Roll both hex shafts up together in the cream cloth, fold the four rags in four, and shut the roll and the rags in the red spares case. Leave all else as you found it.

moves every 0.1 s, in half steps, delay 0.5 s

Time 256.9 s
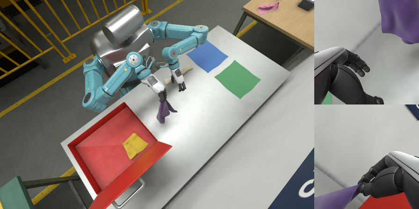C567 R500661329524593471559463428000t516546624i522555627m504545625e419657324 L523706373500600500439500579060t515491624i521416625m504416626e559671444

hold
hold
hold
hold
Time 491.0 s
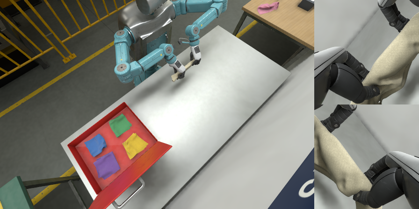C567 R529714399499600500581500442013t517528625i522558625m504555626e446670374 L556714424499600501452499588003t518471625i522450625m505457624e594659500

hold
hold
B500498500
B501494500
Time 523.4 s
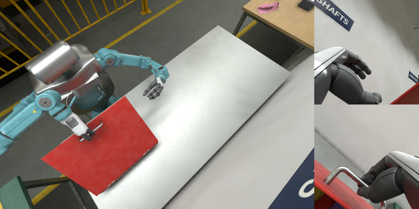C567 R418663286510599488565484426000t515540624i521553626m504552624e336638272 L480673340432502427445564553044t515483624i522424625m504424625e465726437

R471538533512500511500
R471540533514500513500e497506495
R471544531514498513500
R471544531514498513500
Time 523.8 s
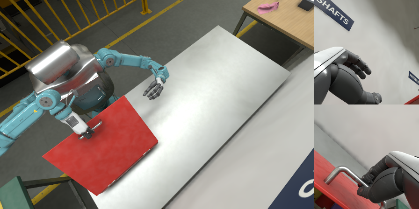C567 R415667290507600493566490425000t515540624i521553626m504552624e336639271 L480673340432502427445564553044t515483624i522424625m504424625e465726437

R474546529514500513500
R474548528514500513500
R476550528514500513500
R477550526514500513500
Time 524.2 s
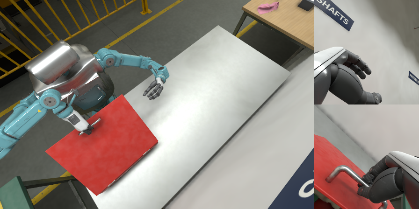C567 R409675297499600502566502425000t515541624i521552626m505551624e336641270 L480673340432502427445564553044t515483624i522424625m504424625e465726437

R479550522514498511500
R479552522514498511500m500497498
R482552521509500508500
R484550517505500505500e502516492
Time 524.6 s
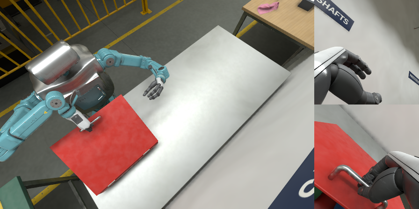C567 R402688304489599512565517426000t515541623i521551626m505550623e337646268 L480673340432502427445564553044t515483624i522424625m504424625e465726437

R485546515
R487544514502498502500
R490542510502498502500
R492538509
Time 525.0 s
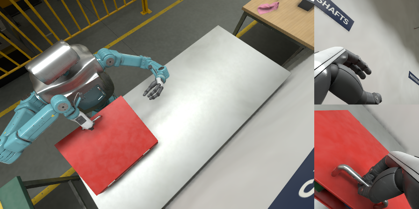C567 R398698308482596521564528428000t515542623i521551626m505549623e338650266 L480673340432502427445564553044t515483624i522424625m504424625e465726437

R493534507502500500500
R493532507
R495528505502500500500
R495524503
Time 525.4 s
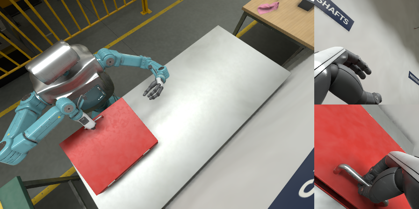C567 R395708312479595523563531429000t515542623i521551626m504549623e340654264 L480673340432502427445564553044t515483624i522424625m504424625e465726437

R497518504502498500500
R498516502
R498512502
R498510502500500500500
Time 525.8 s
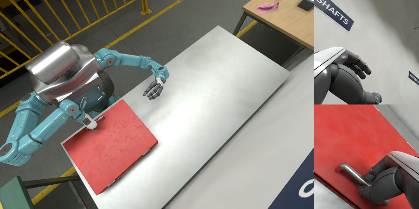C567 R394717313478595524562532429000t515543623i521551626m504549623e341658263 L480673340432502427445565553044t515483624i522424625m504424625e465726437

R498508500
R498506500
R500502500
R500500500t503520491i498480491
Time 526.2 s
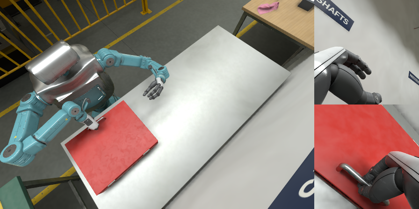C567 R393722314478594525562534430000t515543623i521551625m504549623e342662263 L480673340432502427445564553044t515483624i522424625m504424625e465726437

hold
hold
R498498500
R498500500
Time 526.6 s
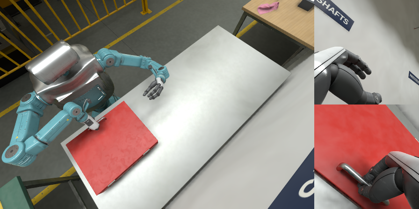C567 R393724315478594525562534430000t515543623i521551625m504549623e342663263 L480673340432502427445565553044t515483624i522424625m504424625e465726437

R498502500
hold
R500500500
R500500500
hold
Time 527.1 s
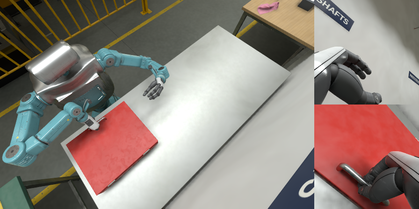C567 R393725314478594525562534429000t515542623i521551626m504549623e343663263 L480673340432502427445565553044t515483624i522424625m504424625e465726437

hold
hold
Rt501511496i499489496m500499499
Rt501500500i500499500m500499500
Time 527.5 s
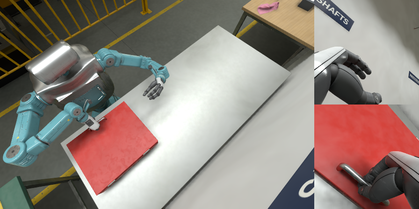C567 R393726315477594525562534430000t515542623i521551626m504549623e343664263 L480673340432502427445565553044t515483624i522424625m504424625e465726437

Rt500499500i500501500m500501500
Rt500499500i500501500m500502500
Rt500499499i500501500m500503500
R498498502t500499499i500505500m500504500
Rt500491500i500512498m500510502
Rt500483501i500518497m500514502
Rt500480501i500518497m500520502
Rt500483500i500516499
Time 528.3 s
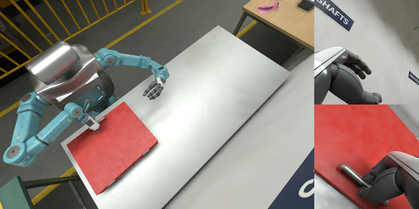C567 R393726314477594525562534430000t515539624i521554627m504551622e343664262 L480673340432502427445564553044t515483624i522424625m504424625e465726437

Rt500491500i500508501m500512501
hold
Rm500504500
hold
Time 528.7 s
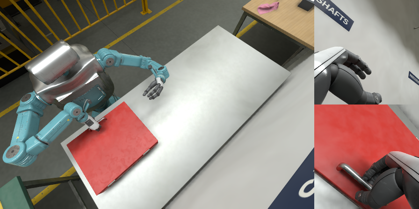C567 R393725315478594525562534430023t515527624i521567625m504563624e343664262 L480673340432502427445565553044t515483624i522424625m504424625e465726437

hold
hold
hold
hold
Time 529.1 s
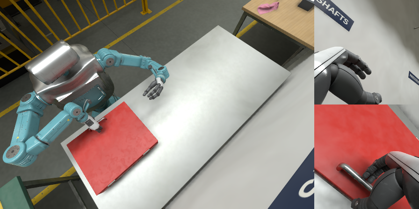C567 R393725315478594525562534430048t515515624i521578625m504577625e343664262 L480673340432502427445565553044t515483624i522424625m504424625e465726437

R500498500
hold
R502494498
R503492496
R503488496
R503484496
R505478495
R508472491
R508466491
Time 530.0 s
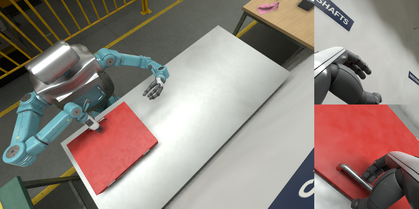C567 R393725314478594525563534430049t515515624i521578625m504578625e342663262 L480673340432502427445565553044t515483624i522424625m504424625e465726437

R508466491
R508464491
R508456489e489472504
R505450485
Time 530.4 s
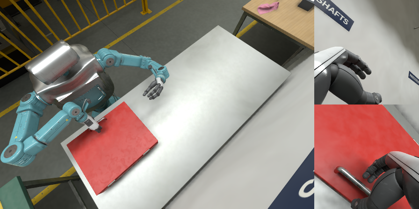C567 R394721314478594525562534430049t515515624i521578625m504578625e342662263 L480673340432502427445565553044t515483624i522424625m504424625e465726437

R502450482496500497500
R496452477495500497500
R492452476493500495500
R489452475493500495500
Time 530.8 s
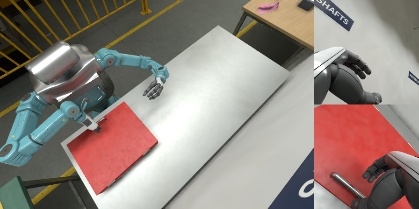C567 R395714312478594525562534430049t515515624i521578625m504578625e340659263 L480673340432502427445565553044t515483624i522424625m504424625e465726437

R489452475493500495500
R489452473493500495500
R489452473493500495500
R488460477495500495500
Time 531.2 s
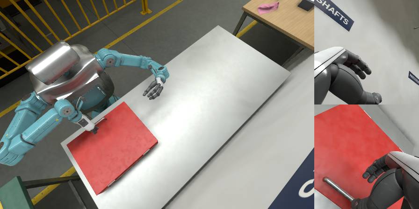C567 R396704308479595524563532429049t515515624i521578625m504578625e336653264 L480673340432502427445565553044t515483624i522424625m504424625e465726437

R493470484496500497500
R496482491496500497500
R499492496
hold
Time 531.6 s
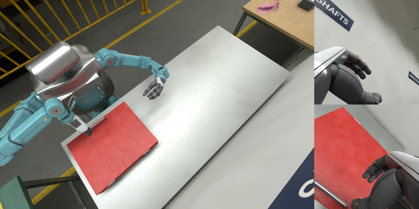C567 R394694302483597519564525428049t515515624i521578625m504578625e330650264 L480673340432502427445565553044t515483624i522424625m504424625e465726437

hold
hold
hold
hold
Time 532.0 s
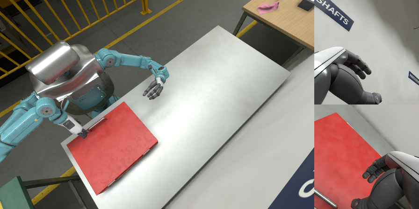C567 R392687299486598516565521427049t515515624i521578625m504578625e326648264 L480673340432502427445565553044t515483624i522424625m504424625e465726437

hold
hold
hold
hold
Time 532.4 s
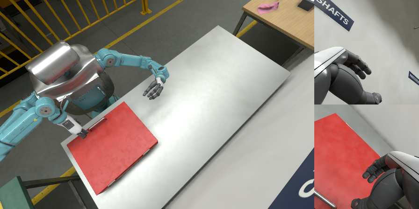C567 R392687298486598515565520427049t515515624i521578625m504578625e326648264 L480673340432502427445565553044t515483624i522424625m504424625e465726437

hold
hold
hold
hold
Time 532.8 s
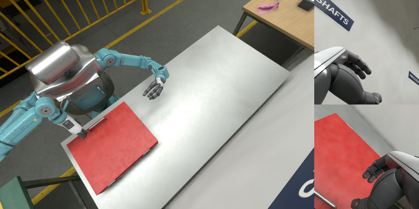C567 R392687298486598515565520427049t515515624i521578625m504578625e326648264 L480673340432502427445565553044t515483624i522424625m504424625e465726437

done
